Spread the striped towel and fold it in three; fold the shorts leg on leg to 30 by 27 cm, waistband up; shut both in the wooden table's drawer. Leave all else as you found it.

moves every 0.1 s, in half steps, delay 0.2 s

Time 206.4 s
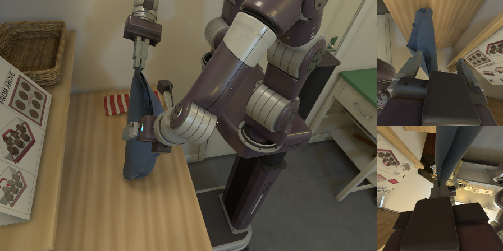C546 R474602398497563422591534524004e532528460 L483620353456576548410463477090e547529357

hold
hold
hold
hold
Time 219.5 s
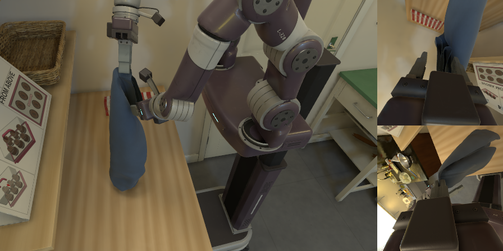C546 R466603394499582443502557582004e523527455 L477631394458562566415500447063e532534363

hold
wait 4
L500500504
L498504506
L496508510
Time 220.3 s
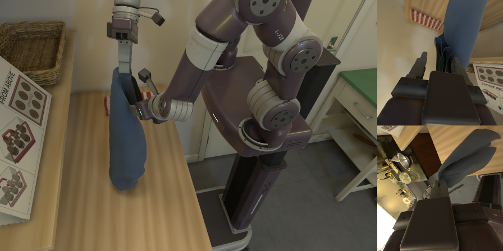C546 R466603394499582443502557582004e523527455 L476632395458562566416500446063e532535363

L494510514500500500497
L492514516
L492516518
L492516518
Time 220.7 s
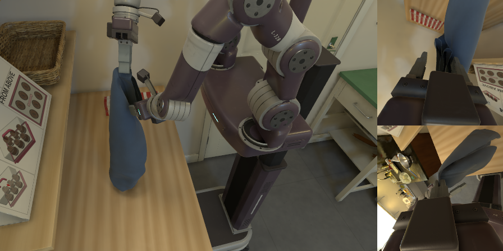C546 R466603394499582443502557582004e523527455 L475634397458562566415500447060e529536364

L490514518
L490512516
L494512514502500500497
L496510512
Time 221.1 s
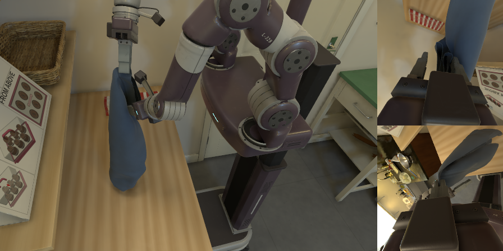C546 R466603394499582443502557582004e523527455 L472637401458562566415500447060e525539365

L498506508
L500500504
L502498502
hold
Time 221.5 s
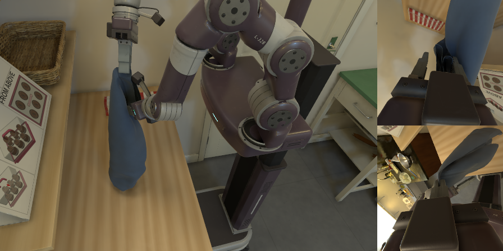C546 R465603394499582443502557582004e523527455 L471640403458561567415501447057e522541366

hold
hold
hold
hold
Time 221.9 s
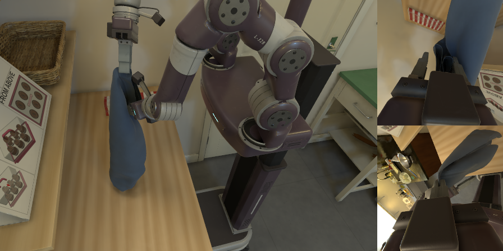C546 R466603394499582443502557582004e523527455 L471640403458561567415500447057e522541366

hold
hold
hold
hold
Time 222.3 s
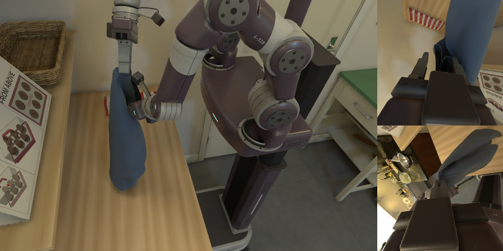C546 R465603394499582443502557582004e523527455 L470640403458561567415500447057e522541366

hold
hold
hold
L504498500500500502488
hold
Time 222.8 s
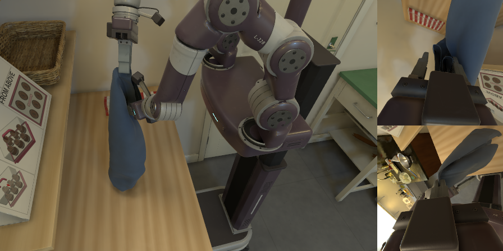C546 R466603394499582443502557582004e523527455 L470640403458561567415500447057e522541366

hold
hold
L502498502500500500490
L502498502500500500485
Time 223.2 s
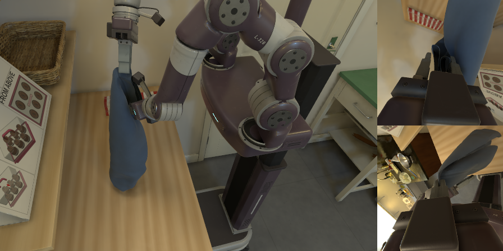C546 R466603394499582443502557582004e523527455 L471640403458561567415500447045e522541366

hold
hold
L502498500500500500490
L502498500500500500490
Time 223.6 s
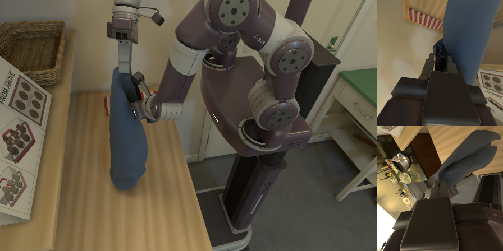C546 R466603394499582443502557582004e523527455 L470640403458561567415500447030e522541366

L504498500500500500494
hold
hold
L502500502498500500493
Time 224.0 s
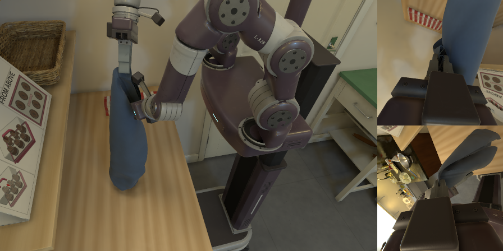C546 R466603394499582443502557582004e523527455 L471640403458561567415500447014e522541366

L502500502498500500493
L502498500500500500500
hold
hold
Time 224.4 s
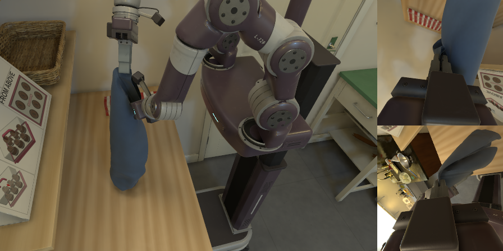C546 R466603394499582443502557582004e523527455 L470640403458562567415500447009e523541367

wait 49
R504496502498502498500 L504498498498500500500
R504498502498504496500 L506498494496500500500
R504498502496508494500 L508500488494500500500
R504500504496510492500 L510500484492502498500
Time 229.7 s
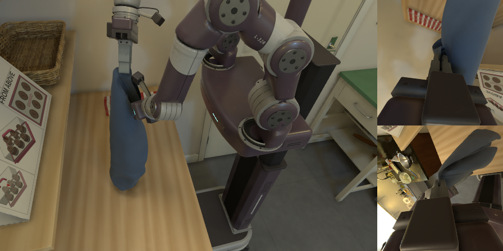C546 R466603394500582443503557582004e523527455 L470640403458562566415500447009e523541366

R504500504494514488500 L510498480490502498500
R504500506494516486500 L510498478488502498500
R504500506494516486500 L510500476488502498500
R506502506494516486500 L510498476488502498500
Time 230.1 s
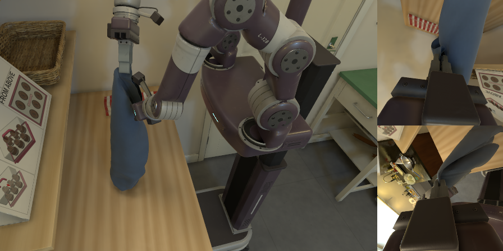C546 R466603395501580440513559580004e523527455 L472640400459566563415498448009e525539366

R506502504494516486500 L510498478488502498500
R506500504494516486500 L510498478488502498500
R506500504494518486500 L510496478488502498500
R506500504494518486500 L510496478488502498500
